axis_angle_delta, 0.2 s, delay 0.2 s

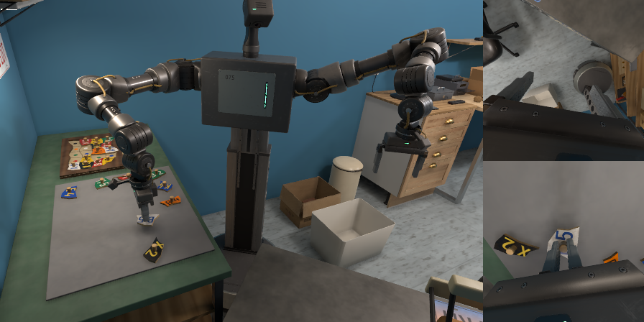R 507 -269 58, 0 0 -100, -82 -58 0, 15. L 360 522 257, 0 0 -100, 0 -100 0, 110. Base. Camera 1286 155 718, -88 -12 -46, -16 99 4

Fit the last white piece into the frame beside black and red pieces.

right position: -4.1 -4.8 2.2; rotation: 0.05 0.04 -1.00 5.6; gripper: 0.9
left position: 0.0 0.0 0.0
base: 0.0 0.0 0.0
